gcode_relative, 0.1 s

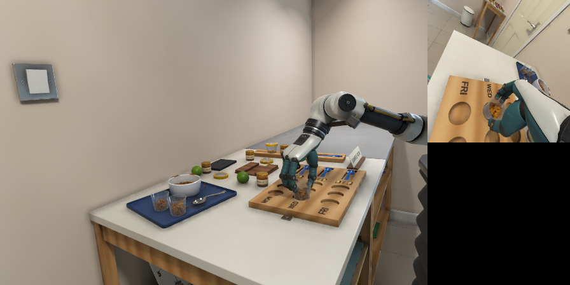R 384 -262 53, 1 0 -100, 64 77 0, 41, tips 15 18 124, 24 74 125, 6 74 124, -10 43 56, -22 42 51. Base. Camera 262 448 316, 46 -87 -18, -89 -46 -7

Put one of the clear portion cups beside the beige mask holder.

G91 G1 X0.0 Y0.0 Z0.0 A0.0 B0.0 C0.0 S26.7
M100 (thumb) -0.2 -4.7 1.4
M100 (index) 0.0 2.0 0.7
M100 (middle) 0.1 3.2 1.5
